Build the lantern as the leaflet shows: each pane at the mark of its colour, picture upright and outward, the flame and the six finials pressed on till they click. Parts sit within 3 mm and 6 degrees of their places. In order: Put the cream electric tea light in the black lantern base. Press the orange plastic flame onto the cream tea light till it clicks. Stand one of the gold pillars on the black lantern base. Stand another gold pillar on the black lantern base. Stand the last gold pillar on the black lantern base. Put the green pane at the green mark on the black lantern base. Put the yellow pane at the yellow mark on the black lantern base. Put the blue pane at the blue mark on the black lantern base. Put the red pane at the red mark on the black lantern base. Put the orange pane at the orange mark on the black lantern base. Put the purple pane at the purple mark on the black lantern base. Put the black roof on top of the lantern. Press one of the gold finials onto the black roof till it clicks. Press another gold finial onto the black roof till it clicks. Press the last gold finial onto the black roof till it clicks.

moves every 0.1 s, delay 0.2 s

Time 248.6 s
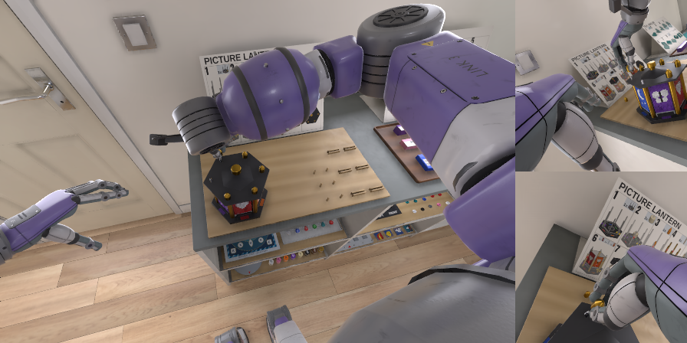C555 R474599337497600505503495600005t515536624i524556625m505557625r490543556e546533326 L422599292538588527466540415096t515512623i521394624m504394625r487393622e416590195 E479555

hold
R500502499501500501500
R500504499
R500506500500500501500t502514495i498490496m501494498
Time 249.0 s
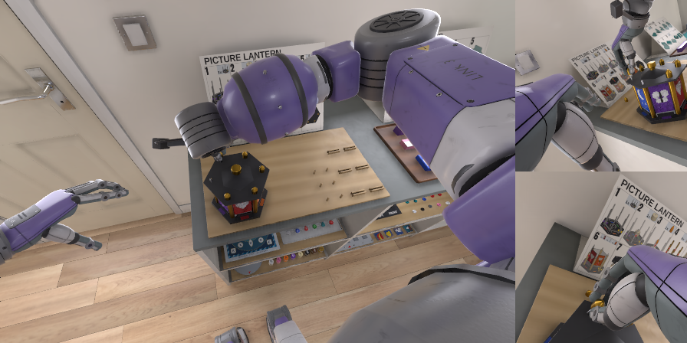C555 R474600337497600506503494600005t515536624i524556625m505557625r490543556e546534325 L422599292538588527466540415096t515512623i521394624m504394625r487393622e416590195 E479555

R500506500
R500507500
R500507500
R500506500
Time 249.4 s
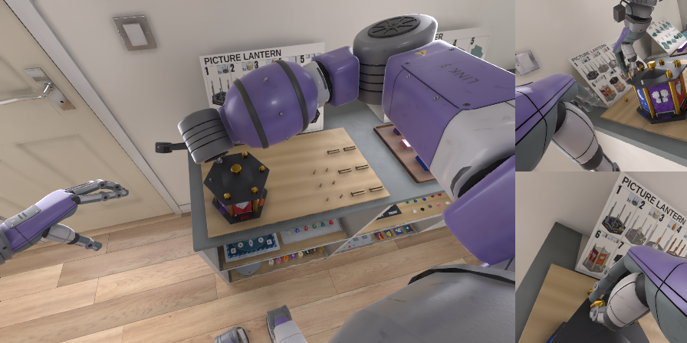C555 R474603337496600506503494600005t515536624i525555625m507557625r490543556e546535325 L422599292538588527466540415096t515512623i521394624m504394625r487393622e416590195 E479555

R500504500
R500503500
hold
hold
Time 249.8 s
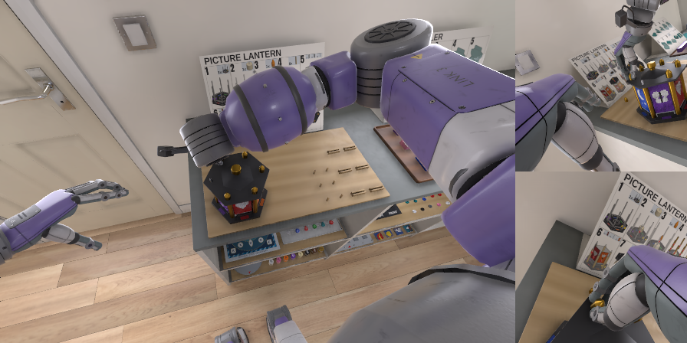C555 R474605337496600506503494600005t515536624i525555625m507557625r490543556e546536325 L422599292538588527466540415096t515512623i521394624m504394625r487393622e416590195 E479555

R500500500
Rt504514495i497491496
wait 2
Rt503512496i498492497m499494497
Rt501505499i499497499m500498499
R500501500t500499500i500501500m500501500
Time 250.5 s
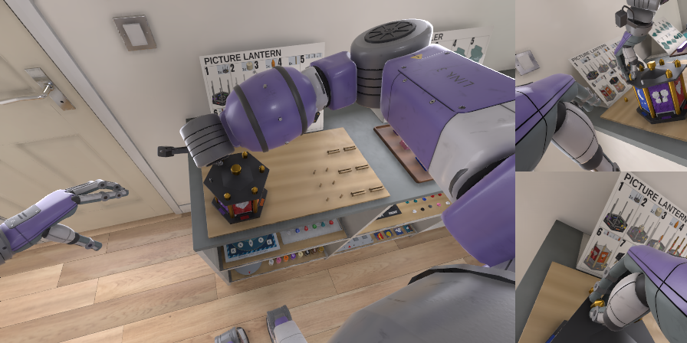C555 R474605337496600506503494600005t515536624i524555625m507557625r490543556e546536325 L422599292538588527466540415096t515512623i521394624m504394625r487393622e416590195 E479555

Rt500499500i500501500
Rt500498500i500502500m500502500
Rt500498500i500502500m500502500
Rt500495500i500505500m500505500
Rt500490500i500509500m500509500r500498505
Rt501489501m500507500r500497506
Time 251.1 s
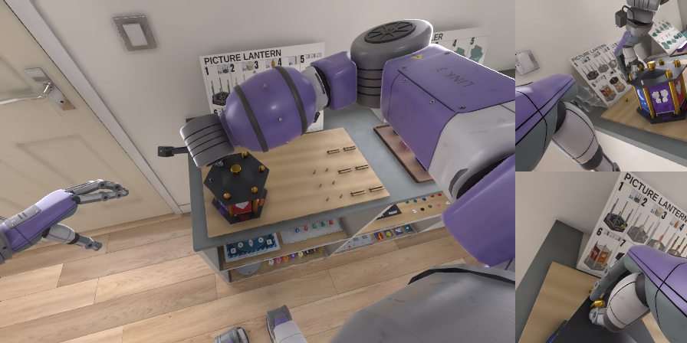C555 R474605337496600506503494600009t515534624i524558625m507560625r490543556e546536325 L422599292538588527466540415096t515512623i521394624m504394625r487393622e416590195 E479555

Rt501489501m500503500r500498508
Rt500492501
Rt500493501r500500504
hold
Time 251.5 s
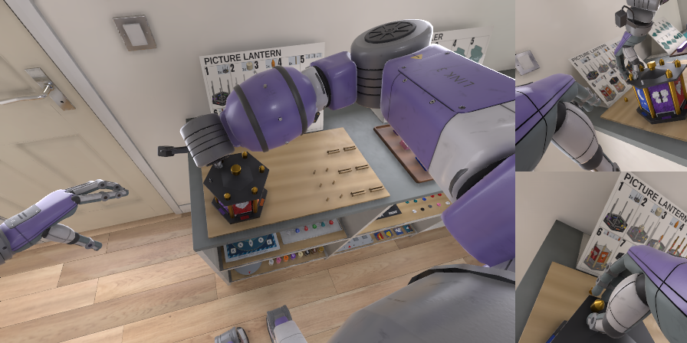C555 R474605337496600506503494600026t516526624i524567625m507567625r490540563e546536325 L422599292538588527466540415096t515512623i521394624m504394625r487393622e416590195 E479555

R500500499
R500499499
R500490500t499498500
R500478501t499500500
